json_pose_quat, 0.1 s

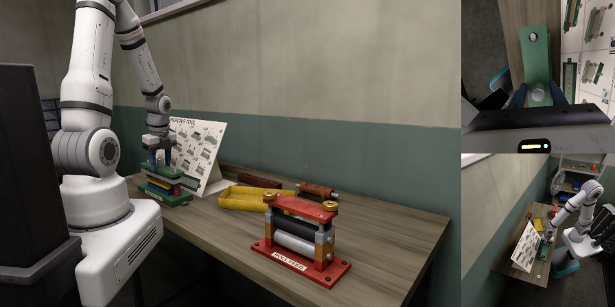R 418 4 112, 7 11 -99, 82 -57 -1, 47. Base. Camera -494 -453 402, 95 20 -25, 20 -98 -5
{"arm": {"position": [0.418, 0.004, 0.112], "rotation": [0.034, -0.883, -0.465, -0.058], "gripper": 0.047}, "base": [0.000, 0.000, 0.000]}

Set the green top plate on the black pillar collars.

{"arm": {"position": [0.419, 0.003, 0.111], "rotation": [0.033, -0.885, -0.461, -0.058], "gripper": 0.057}}
